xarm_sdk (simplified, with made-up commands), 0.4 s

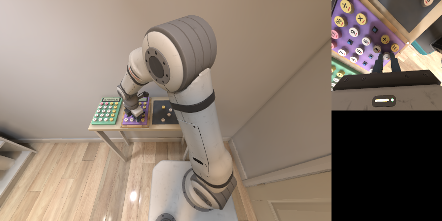R 384 334 49, 0 1 -100, -67 -74 -1, 18. Camera -1 153 628, 61 2 -79, 3 -100 0
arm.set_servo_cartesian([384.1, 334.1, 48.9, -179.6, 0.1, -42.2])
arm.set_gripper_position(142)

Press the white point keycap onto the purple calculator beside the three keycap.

arm.set_servo_cartesian([384.2, 334.3, 40.3, -179.6, 0.0, -42.2])
arm.set_gripper_position(67)
